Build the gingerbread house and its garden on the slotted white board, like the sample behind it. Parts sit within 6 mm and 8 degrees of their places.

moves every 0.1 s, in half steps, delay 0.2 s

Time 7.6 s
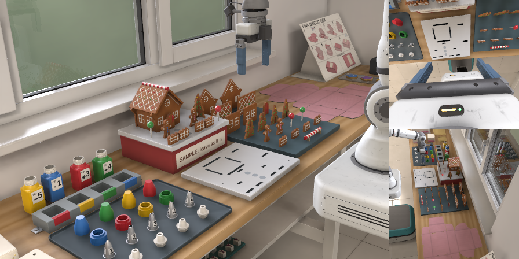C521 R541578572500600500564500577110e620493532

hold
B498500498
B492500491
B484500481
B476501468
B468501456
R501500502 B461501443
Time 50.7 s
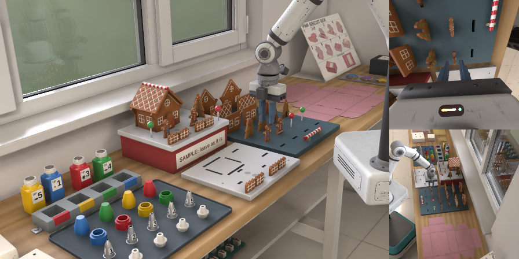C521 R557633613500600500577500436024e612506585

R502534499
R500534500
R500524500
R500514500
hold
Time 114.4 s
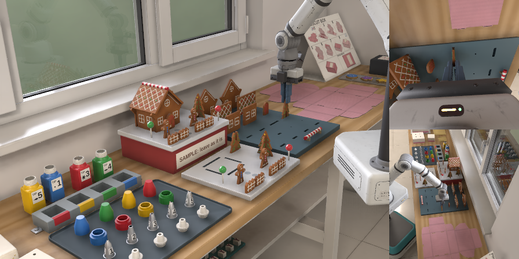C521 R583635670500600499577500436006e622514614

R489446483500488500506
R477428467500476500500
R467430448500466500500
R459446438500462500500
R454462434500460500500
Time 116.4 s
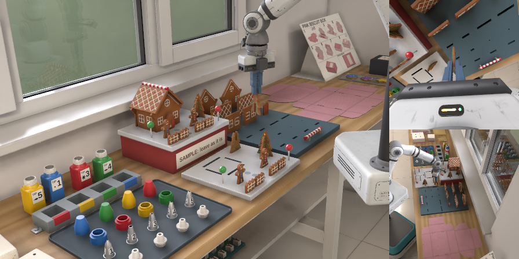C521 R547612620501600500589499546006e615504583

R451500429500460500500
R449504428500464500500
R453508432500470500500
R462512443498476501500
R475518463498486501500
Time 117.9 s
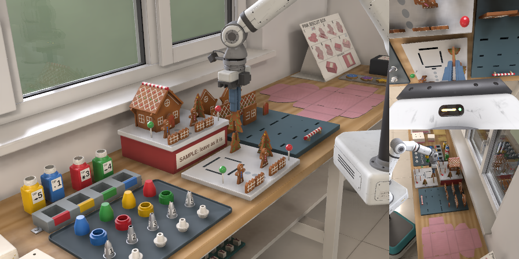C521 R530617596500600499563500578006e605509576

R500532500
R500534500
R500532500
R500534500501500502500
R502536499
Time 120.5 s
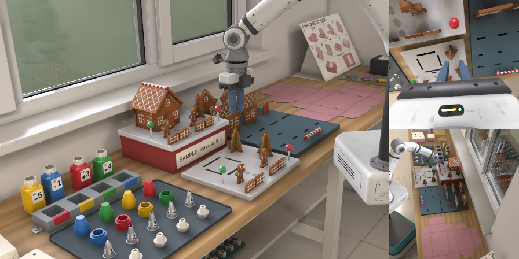C521 R532615602500600500575501566024e607508578

R532484578501540497500
R531498577501540497500
R529508573500540500500
R530512570501540502500
R530514570500540500500
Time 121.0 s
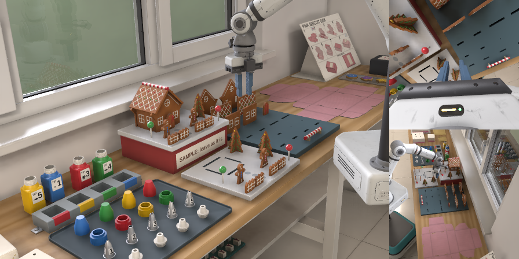C521 R540611621500600499593500536024e612506585

R529516569502540499500
R528520567502540499500
R528522567500540500500
R528522567500540500500
R528522567500540500500
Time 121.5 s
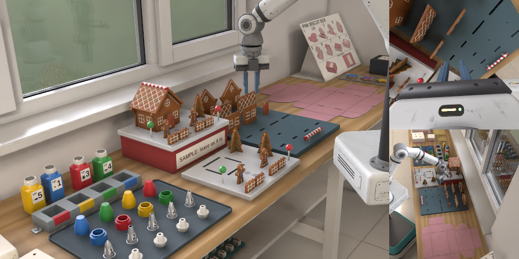C521 R548616638500600499600500501024e612509593

R528524567502540499500
R530526570502540499500
R531528572500540500500
R532530574500540500500
R532532578500538500500
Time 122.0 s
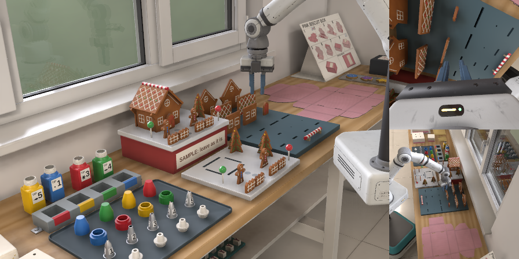C521 R555622656500600499594500466024e612513604

R533536580502538499500
R533536576503534501500
R529536564503528501500
R520532548500518500500
R512528530500508500500
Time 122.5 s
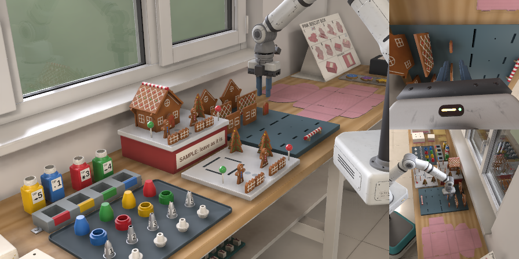C521 R564631674500600500579500438024e613521616

R505520513
hold
hold
hold
hold
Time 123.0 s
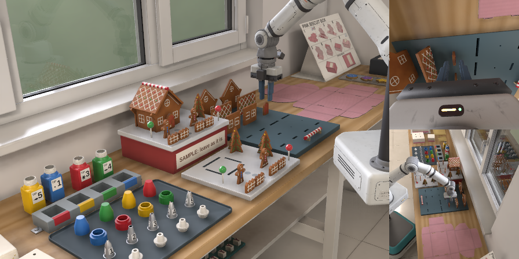C521 R565635678500600500577500436024e612524619

R500500500
R500506500
R502518499
R502528499
R502532499501500502500
R500526500
R499516498
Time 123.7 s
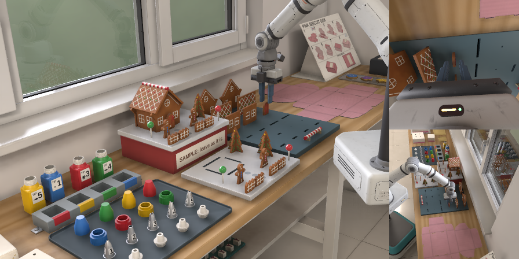C521 R565639678500600500577500436024e611526621

R499508498
hold
hold
hold
R500498500500500500482
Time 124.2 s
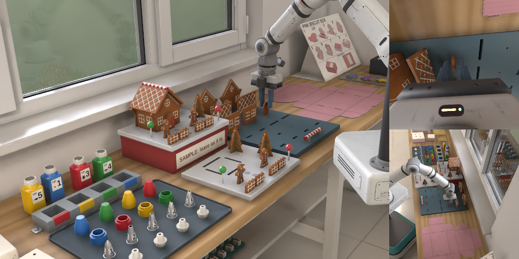C521 R565642678499600500577501436024e611526621

hold
hold
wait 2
R500500500
R500490500
R500472500
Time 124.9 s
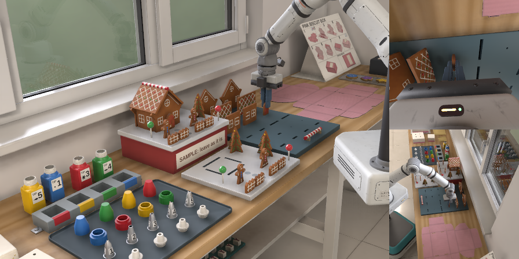C521 R565642678499600500577501436006e611526621

R497448490
R493428474
R485424449
R478436423
R473456405
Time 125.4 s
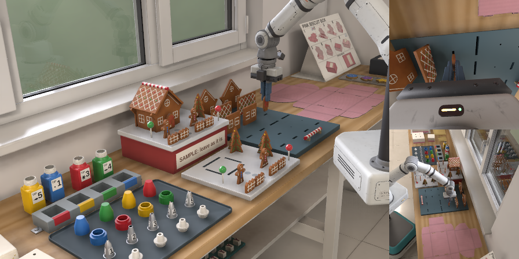C521 R564631675499600500577501436006e614519614

R471470397
R471482393
R470492391
R470498391499498498500
R470502391
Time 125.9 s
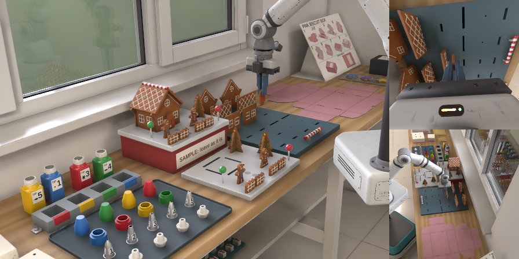C521 R557622650499600501577501436006e614510599

R468504392498498501500
R470508391
R470510391
R470514391
R468514392
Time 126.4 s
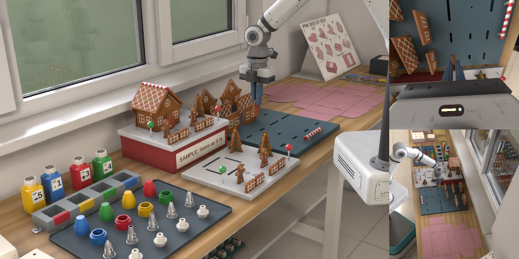C521 R549623623499600500577501437006e612507586

R471514393
R471514393
R471516393
R468518392498498501500
R468518392
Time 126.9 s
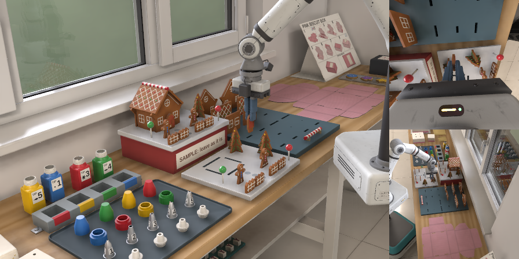C521 R541627596500600500577500437006e607507575

R471518395
R472520399
R476522411
R480524427
R485522449
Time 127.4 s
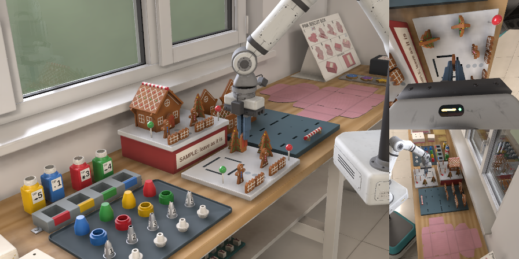C521 R533632569499600500578500437006e600511565

R490522469
R497518486
hold
R500502500
hold
